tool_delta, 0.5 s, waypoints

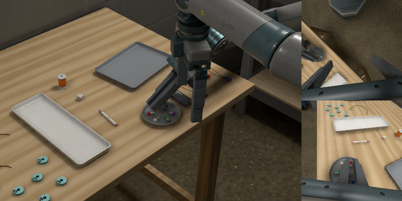R 19 911 1169, -65 71 -27, -38 0 92, 13. L 96 695 916, 0 100 0, 18 0 -98, 128. Camera 956, 1 61 79, 100 -1 0

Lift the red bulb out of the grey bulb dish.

R484500515500500500500 L500500500500500500500
